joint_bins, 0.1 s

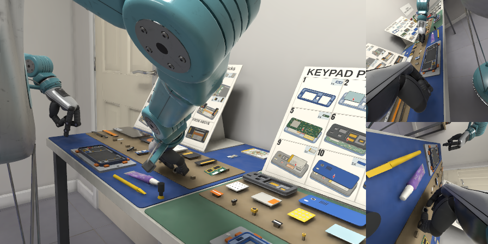R joints 52 56 -91 111 12 -19 -5, 433 -158 6, 62 -1 -79, 3 100 2, 8, tips 17 30 107, 18 64 108, 6 43 75. L joints -3 67 -32 136 44 -44 1, 284 210 41, 0 0 -100, -59 81 0, 0, tips 21 -45 80, 17 -48 125, 6 -44 74. Torso joints 337. Base. Camera 24 -680 252, 61 77 -19, 78 -62 4

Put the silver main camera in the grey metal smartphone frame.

128 128 128 128 128 128 128 3 128 128 128 128 128 128 128 128 128 128 128 128 128 128 128 128 0 128 128 128 128 128 128 128 128 128 128 128 128 128
